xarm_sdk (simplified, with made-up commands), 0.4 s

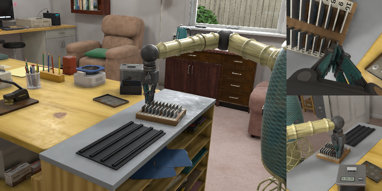R 737 -113 59, -4 -1 -100, 100 9 -4, 2. Camera 123 1116 550, 44 -84 -32, -88 -48 3
arm.set_servo_cartesian([737.3, -112.5, 59.5, -177.9, 0.2, 95.0])
arm.set_gripper_position(18)

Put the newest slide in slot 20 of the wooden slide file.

arm.set_servo_cartesian([737.1, -112.5, 66.8, -178.5, -0.1, 95.0])
arm.set_gripper_position(76)
